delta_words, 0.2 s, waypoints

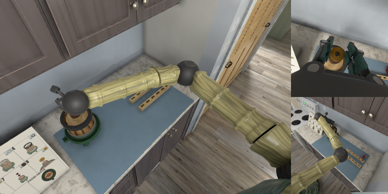R -360 601 466, -54 64 55, 70 -2 71, 43. Base. Camera 923, 0 78 63, 100 0 0

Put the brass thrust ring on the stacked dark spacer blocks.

R down 4 close 10 B500500500
